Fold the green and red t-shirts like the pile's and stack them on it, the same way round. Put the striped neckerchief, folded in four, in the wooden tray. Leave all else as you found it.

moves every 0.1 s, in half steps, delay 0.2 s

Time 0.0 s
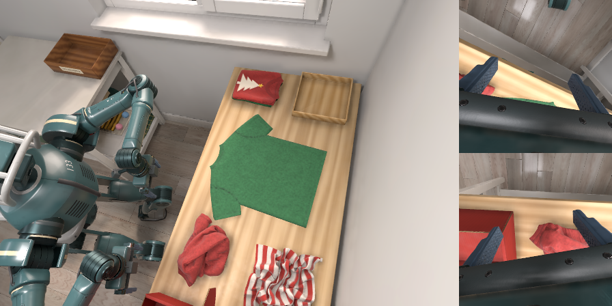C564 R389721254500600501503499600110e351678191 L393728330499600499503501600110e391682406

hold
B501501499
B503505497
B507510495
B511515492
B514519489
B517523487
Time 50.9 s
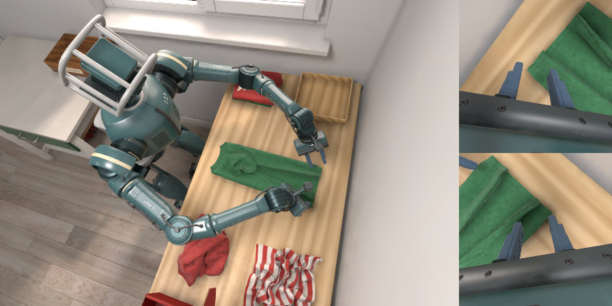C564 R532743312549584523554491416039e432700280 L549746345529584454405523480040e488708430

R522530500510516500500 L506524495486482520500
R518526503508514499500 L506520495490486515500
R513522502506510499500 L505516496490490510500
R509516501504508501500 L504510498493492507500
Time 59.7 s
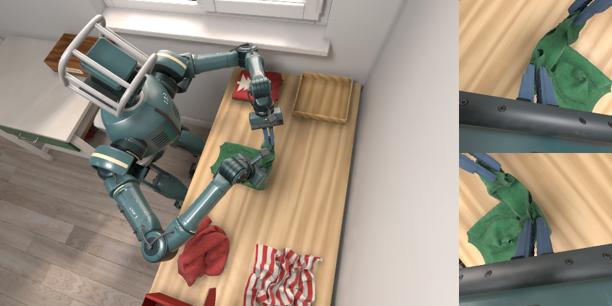C564 R495718334537586535568501427006e420690268 L504718357510586450401507493006e488702452

R504500498 L503500500 B499500501
R505500496 L505500496500502500500 B497499503
R506500495500502500500 L507500493 B496497504
R507500493 L510500492500502500500 B495496506
R510500490500502500500 L512500489500504500500 B493496507
R511500491500504500500 L515500489 B492496508
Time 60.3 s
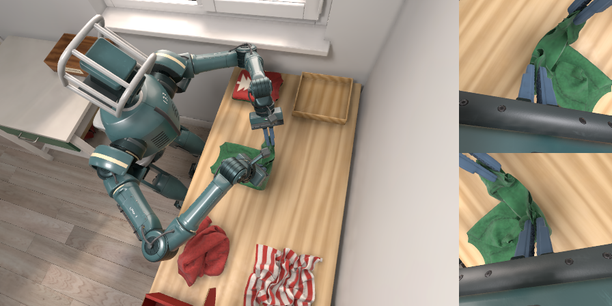C564 R495718334537586535568501427006e420690268 L504718357509586450400507493006e487702452

R512500489 L515498489500504497500 B491495510
R516500487500504500500 L519498487501504498500 B490494511
R517500485500506500500 L521500483500504500500 B489493512
R517500485 L523500484500504500500 B488493513
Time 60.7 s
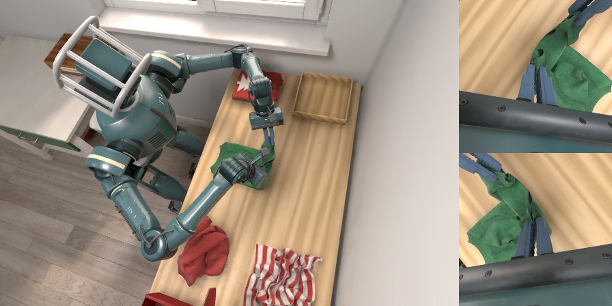C564 R496718334537586535568501427006e419690269 L505718357510586450401507493006e482702451

R519500484498506499500 L524500483500506500500 B487492514
R520500485500506500500 L525498481500506500500 B486492514
R521500483500506500500 L525498481500506500500 B486492514
R521500483500506500500 L525500481500506500500 B486492515
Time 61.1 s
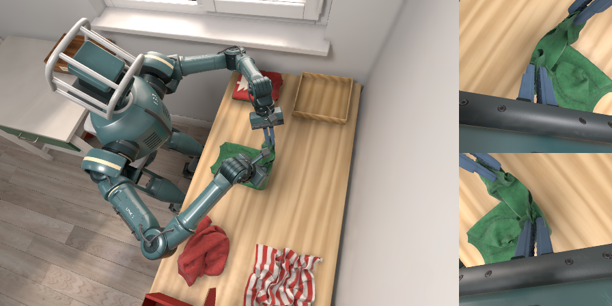C564 R496718334537586535568500427006e419690270 L505718357510586450401507493006e475701449

R521500483500506500500 L528500481498506499500 B486491515
R521500480500506500500 L528500481500506497500 B486491515
R521500480500506500500 L526498479501506498500 B486491515
R521500483500506500500 L525500481500504500500 B486492515
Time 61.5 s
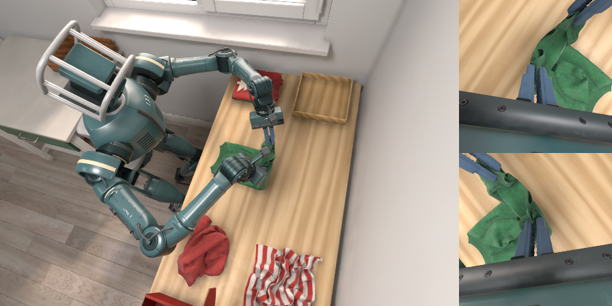C564 R496718335537586535568501427006e418690272 L505718357509586449400507493006e466700446

R521500483500506500500 L524500483500504500500 B486492514
R519500484498504499500 L524498483500506500500 B487492514
R517500485500504497500 L523498482 B488493513
R517500485501504498500 L523500484500504500500 B488493512
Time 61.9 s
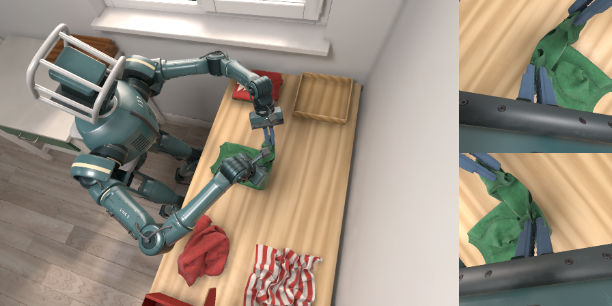C564 R496718334537586535568501427006e417690273 L505718358510586450401507493006e457698442

R516500487500504500500 L521500488500504500500 B489494511
R514500488500504500500 L516498487500504500500 B491494510
R512500489500504500500 L515500489 B492495509
R510502492500504500500 L513502492500502497500 B493496507
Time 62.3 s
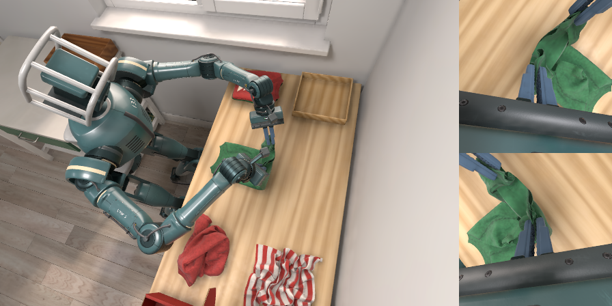C564 R495718335537586536569500427006e416690274 L504718358510586450400507493006e450696437

R507500493 L510500492500502497500 B494497506
R506500495 L508498496500502500500 B496498505
R505500496 L505500496 B497498503
L503500500
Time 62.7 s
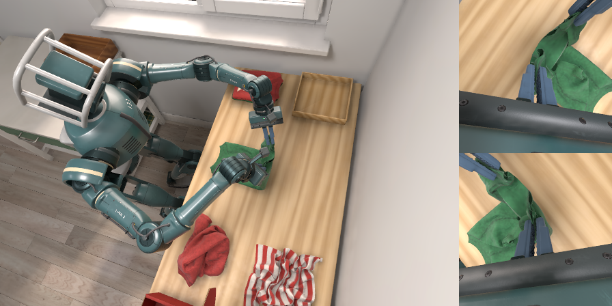C564 R495718335537586535569500427006e415690274 L504718358511586450401508492006e446694434

hold
hold
hold
hold
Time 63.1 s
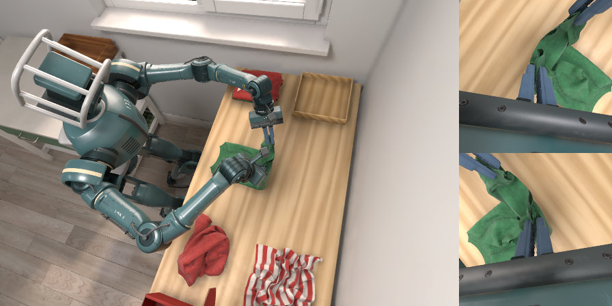C564 R495718335537586536569500428006e415690275 L504718358510586450401507492006e445694433

R494504501500498500500 L494504501500502500500
R488510504 L488510504501504498500
R481516506498496499500 L480516508501504498500
R474518509497494498500 L476520510500506497500
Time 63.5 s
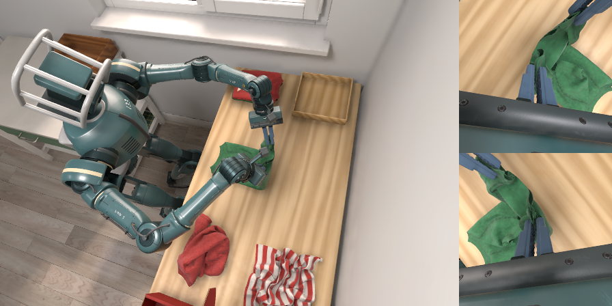C564 R495719335537586536570500428006e415690274 L504719358510586450401508493006e445694433

R470522511498492496500 L470524511500508497500
R468526512498492496500 L468526512500508497500
R466528510497492498500 L468526512501508496500
R466526510497492498500 L468526512502510497500
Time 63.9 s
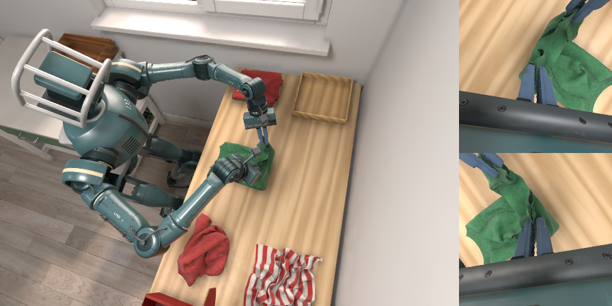C564 R489723337537586536572498431006e413692271 L498723360510586449401510498006e444699440

R468526512498492499500 L468526512501510498500
R468526512498492499500 L468528512500510497500
R468526512498492496500 L466528513501508496500
R468528512498492496500 L466528513502508497500
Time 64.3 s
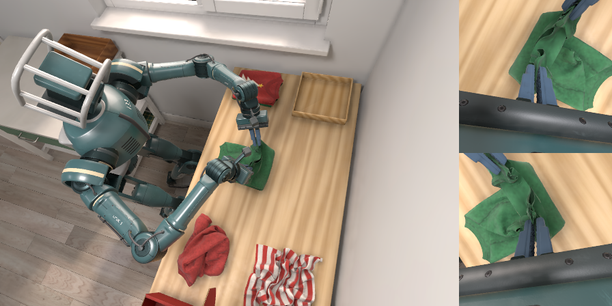C564 R482729339536586537576495436006e410695268 L491729362509585449401513504006e443704447

R468526512497492498500 L468528512501508498500
R468526512497492498500 L468526512500510497500
R466526513497492498500 L468526512500510497500
R468528512497492498500 L468526512501508496500
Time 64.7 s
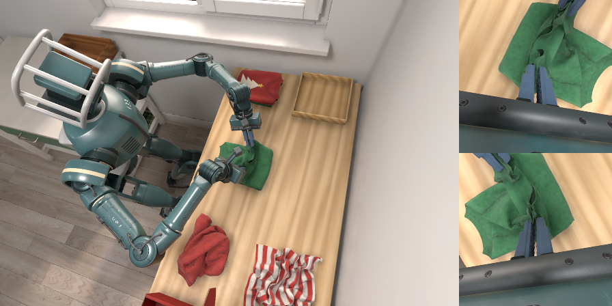C564 R475734342536586537580492440005e408698265 L484735365508586449402515510006e440708453

R468528512498492496500 L466528513501506496500
R468528512498492496500 L466528513502506497500
R468526512497494498500 L468528512501508498500
R469526513497494498500 L468528512500508497500
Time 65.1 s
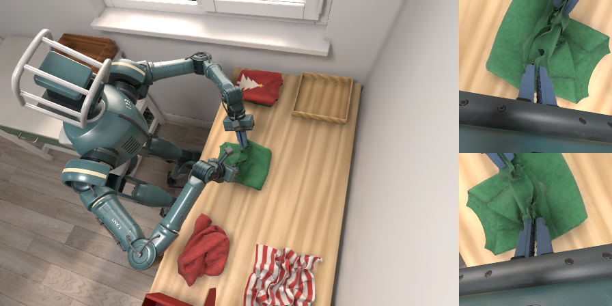C564 R468740345536585537583489445005e405700264 L477740368508585449403519515006e437712459

R469528513497492498500 L468528514501508496500
R468528512497492498500 L469528513501508496500
R466528513497492498500 L468528512502508497500
R468528514498494496500 L468528512502506497500
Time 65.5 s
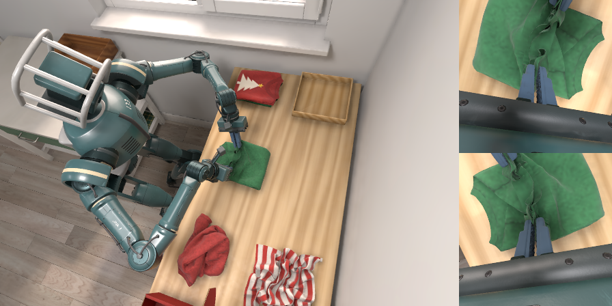C564 R461746347536586537585486450005e404703263 L471746371508585449405522521006e434715465

R474524513498494496500 L470524511500506497500
R479520510498494499500 L476520510500506497500
R483514507498496499500e500500500 L483516507
R488510504498498499500 L489510505501502498500
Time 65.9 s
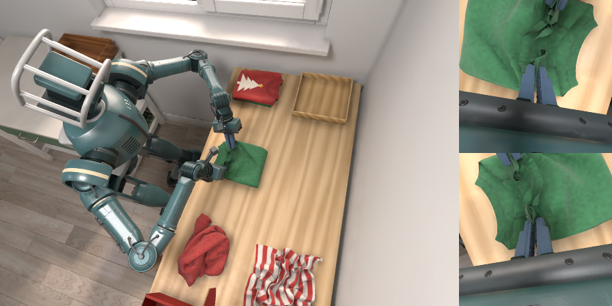C564 R455752350536585537587483454005e403706262 L464752373508585448406524526006e431718469

R494504501
L497502500
R500502500
hold
